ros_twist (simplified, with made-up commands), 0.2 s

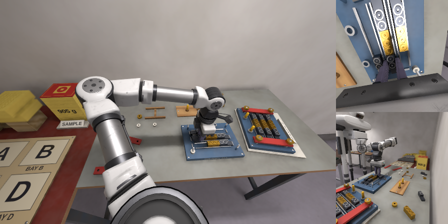R 565 -216 50, 0 1 -100, -100 8 0, 20. Base. Camera 250 -12 553, 70 -11 -71, -15 -99 0

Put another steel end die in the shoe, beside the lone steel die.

twist: {linear: {x: 0.001, y: 0.001, z: -0.028}, angular: {x: 0.00, y: 0.00, z: 0.00}}
gripper: {position: 0.012}
cmd_vel: {linear: {x: 0.000, y: 0.000}, angular: {z: 0.00}}
